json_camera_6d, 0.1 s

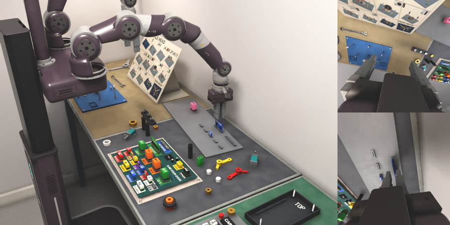R 218 11 1561, 2 87 49, 94 -19 30, 15. L -177 -318 1752, 3 88 48, 51 40 -76, 94. Base. Camera 846, -3 -88 -48
{"right": {"position": [0.218, 0.011, 1.561], "rotation": [-0.352, -0.449, 0.821, 0.936, -0.191, 0.297], "gripper": 0.015}, "left": {"position": [-0.177, -0.318, 1.752], "rotation": [0.862, -0.265, 0.432, 0.507, 0.401, -0.763], "gripper": 0.094}, "base": [0.000, 0.000, 0.000]}

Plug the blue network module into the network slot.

{"right": {"position": [0.218, 0.030, 1.571], "rotation": [-0.353, -0.448, 0.821, 0.935, -0.193, 0.297], "gripper": 0.015}, "left": {"position": [-0.177, -0.318, 1.751], "rotation": [0.862, -0.265, 0.433, 0.507, 0.401, -0.763], "gripper": 0.094}, "base": [0.000, 0.000, 0.000]}
